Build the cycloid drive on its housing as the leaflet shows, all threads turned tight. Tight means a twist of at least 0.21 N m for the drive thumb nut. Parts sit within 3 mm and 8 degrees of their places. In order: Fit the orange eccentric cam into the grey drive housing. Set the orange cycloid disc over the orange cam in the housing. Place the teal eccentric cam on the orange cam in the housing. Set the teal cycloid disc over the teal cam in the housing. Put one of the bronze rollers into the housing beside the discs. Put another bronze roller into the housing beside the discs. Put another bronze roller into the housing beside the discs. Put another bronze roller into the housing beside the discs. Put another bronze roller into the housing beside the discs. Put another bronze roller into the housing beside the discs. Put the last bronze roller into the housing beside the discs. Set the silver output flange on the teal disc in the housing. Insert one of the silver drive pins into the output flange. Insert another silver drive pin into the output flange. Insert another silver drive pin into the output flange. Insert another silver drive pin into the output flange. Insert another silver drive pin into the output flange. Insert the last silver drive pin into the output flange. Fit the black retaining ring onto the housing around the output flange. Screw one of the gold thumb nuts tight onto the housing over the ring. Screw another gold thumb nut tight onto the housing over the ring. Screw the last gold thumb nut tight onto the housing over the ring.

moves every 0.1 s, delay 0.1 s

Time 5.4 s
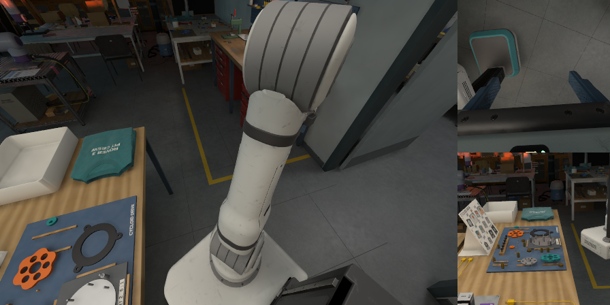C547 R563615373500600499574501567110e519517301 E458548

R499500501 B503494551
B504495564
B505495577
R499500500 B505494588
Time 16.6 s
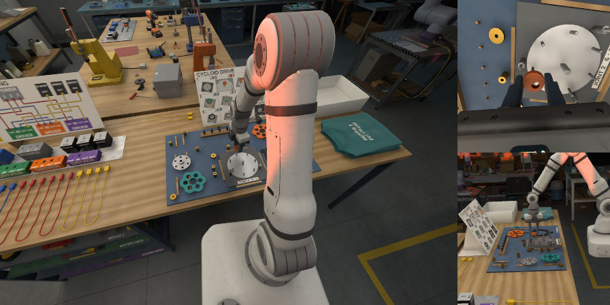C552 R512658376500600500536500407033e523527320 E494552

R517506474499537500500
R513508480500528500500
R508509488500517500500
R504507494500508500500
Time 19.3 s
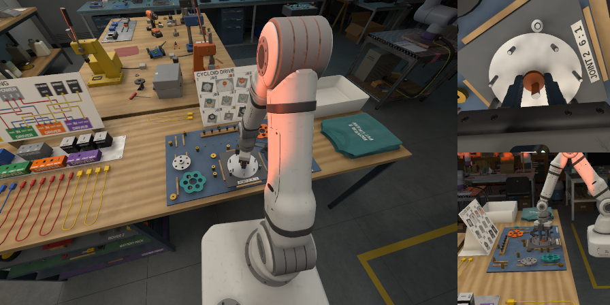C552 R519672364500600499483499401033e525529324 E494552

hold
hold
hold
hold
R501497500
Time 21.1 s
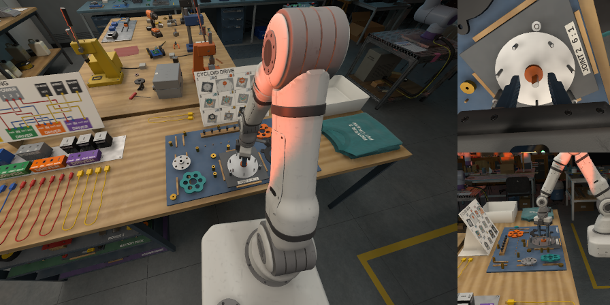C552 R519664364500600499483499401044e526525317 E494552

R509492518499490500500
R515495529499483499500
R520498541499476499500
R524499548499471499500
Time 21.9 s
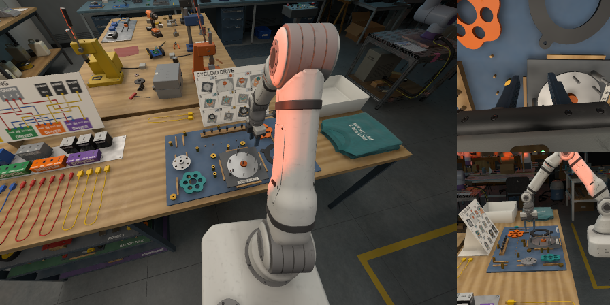C552 R533660393503600497541496409044e532534330 E494552

R526502553501470498500
R525506552501470497500
R523512549501471497500
R520516543500475498500
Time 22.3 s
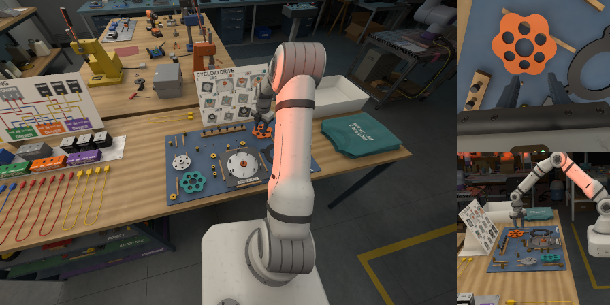C552 R544662416507600499576494436044e537545343 E494552

R515514531500482499500
R509510519501488499500
R504504509
hold
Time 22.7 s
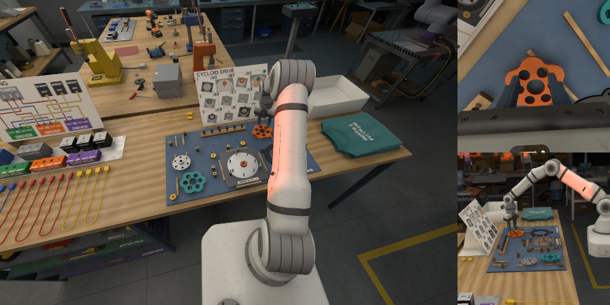C552 R550667430509600501591492460044e540557352 E494552

hold
hold
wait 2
R500500499500500500540
R500500499500500500540
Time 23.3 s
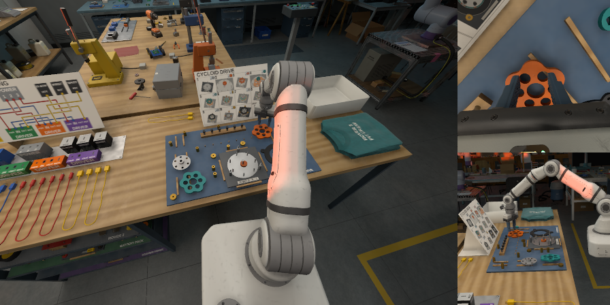C552 R551668431509600502592492461044e540557352 E494552

R500500500500500500540
R500500500500500500540
R500500500500500500540
R500499500500500500540
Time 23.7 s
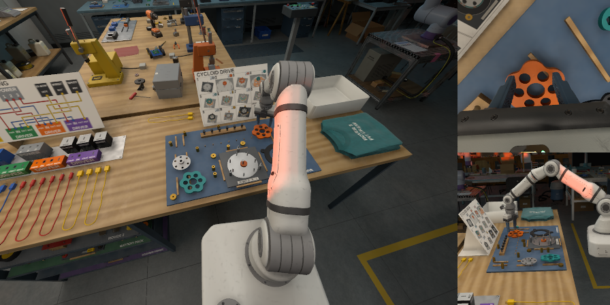C552 R551668431509600502592492461062e540557352 E494552

R500499500500500500539
hold
hold
hold
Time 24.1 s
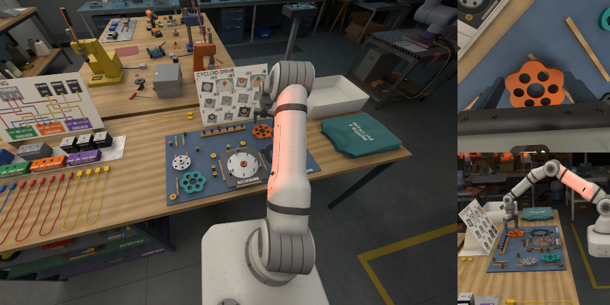C552 R551668431509600502592492461098e540557352 E494552

hold
hold
R500504500500499500500
R501510501499497500500
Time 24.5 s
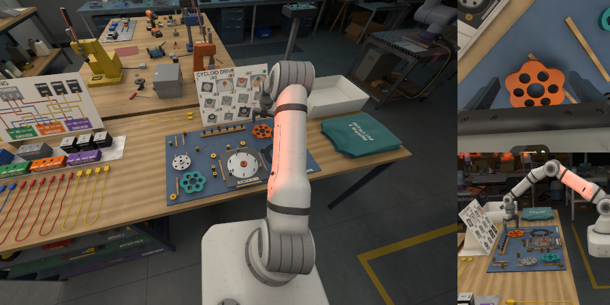C552 R551668431509600502592492461110e540557352 E494552

R502514501499496500500
R501514501
R500509499
R499504497
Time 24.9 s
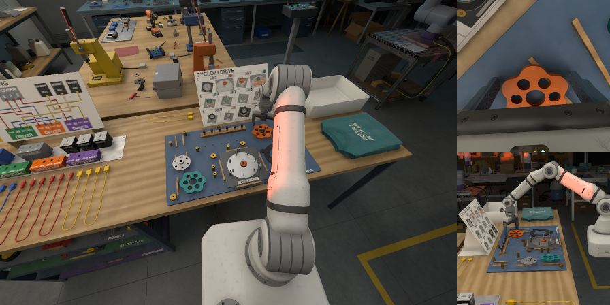C552 R551673431509600501593492465110e540561354 E494552

R499501496
hold
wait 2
R500499500500500500460
R500499500500500500460
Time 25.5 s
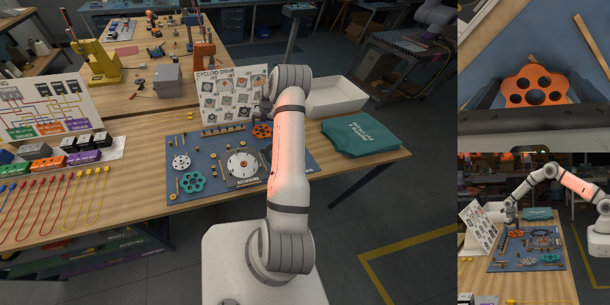C552 R551674430509600501593492465110e540560354 E494552

R500500500500500500460
R500500500500500500490
R500500500500500500490
R500500500500500500490
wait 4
R500495500
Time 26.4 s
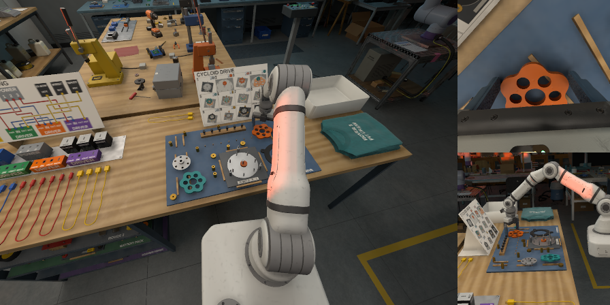C552 R551674430509600501593492465107e540560354 E494552

R500489498500501500500
R497478490500506500500
R492470480500512501500
R486468465500521501500
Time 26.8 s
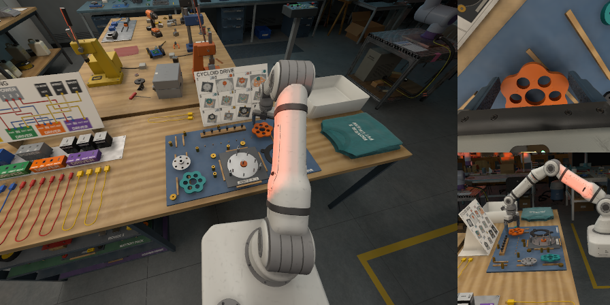C552 R550668427509600501591492459107e540557352 E494552

R483472453500529502500
R480482445500534503500
R479492442500536503500
R478498442500536502500
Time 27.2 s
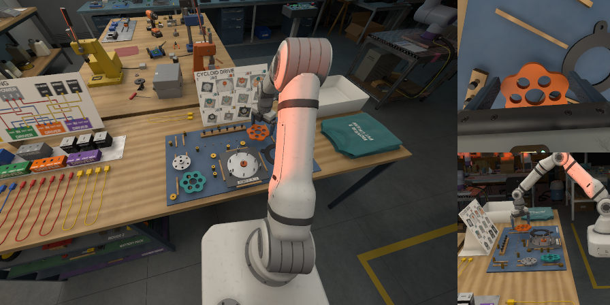C552 R542658407506600499565495424107e537541339 E494552

R478499442500536502500
R478500442501536502500
R478500443501536502500
R479500446501534502500
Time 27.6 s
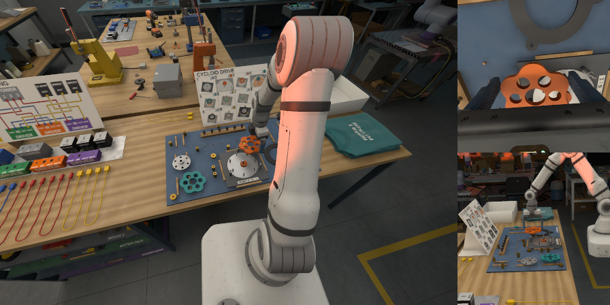C552 R533658383503600498518498402107e533529324 E494552

R482501451501531501500
R487505463501524501500
R491511477501515501500
R496519490500507501500
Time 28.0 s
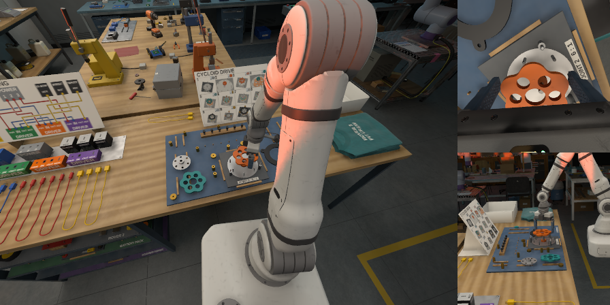C552 R526659364501600500477500403107e530523313 E494552

R499523497
R500519500
R500512500
R500505500
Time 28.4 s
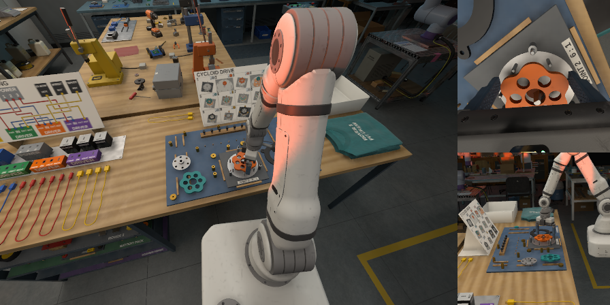C552 R526667362500600500474500404107e529526318 E494552

hold
hold
hold
R500501500
R500503500
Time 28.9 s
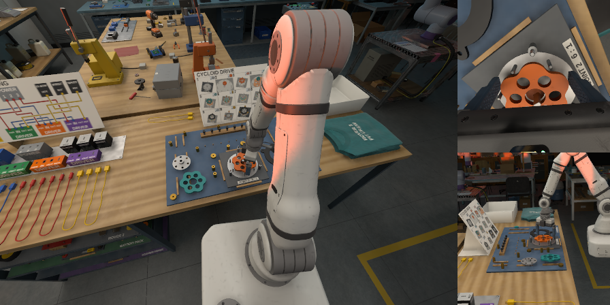C552 R526668362500600500474500403107e529527319 E494552

R500504500
R500504500
hold
hold
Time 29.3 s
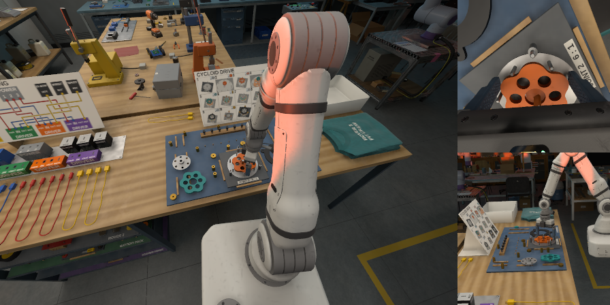C552 R526670362500600500474500403107e529527321 E494552

hold
R500501500
R500504500
R500505500
R500503500
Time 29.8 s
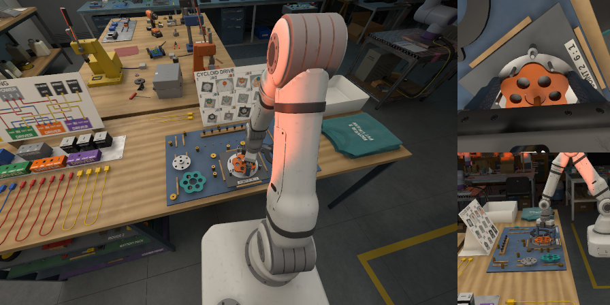C552 R526671362500600500474500403107e529528322 E494552

R500501499
hold
hold
R500502500500500500510
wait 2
